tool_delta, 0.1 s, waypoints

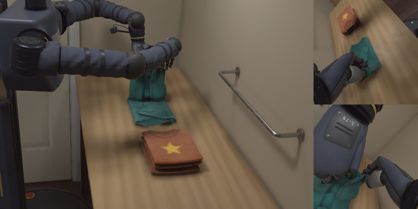R 68 701 1719, -6 96 27, -7 -28 96, 0, tips 15 38 124, 21 53 126, 4 52 127, -12 47 122, -28 49 109. L -45 711 1688, -8 93 36, -35 -37 86, 0, tips 10 -51 119, 21 -58 126, 0 -59 127, -13 -51 122, -28 -51 109. Camera 864, 3 46 89, 100 -7 0

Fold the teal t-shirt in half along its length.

R498489495499500500500t507542474i498473486m501485491r500500500l500500500 L501491495t510471481i498525488m504517492r501501499l500499500
